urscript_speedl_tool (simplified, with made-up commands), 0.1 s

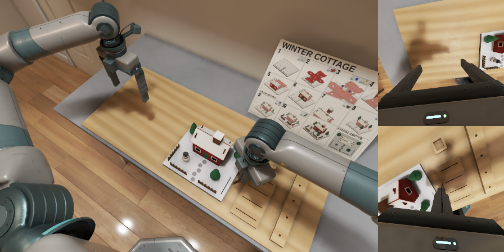R 159 687 243, 0 100 0, 36 0 -93, 1. L -222 581 532, 0 100 0, 83 0 -55, 128. Base. Camera 759, -2 84 54, 100 2 0

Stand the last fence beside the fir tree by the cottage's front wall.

right: speedl(in_tool([-0.087, -0.042, 0.013, -0.01, 0.01, -1.18]), a=5)
right: rq_move(255)
left: speedl(in_tool([0.000, 0.000, 0.000, 0.00, 0.00, 0.00]), a=5)
left: rq_move(0)
set_base([0.000, 0.000, 0.00])
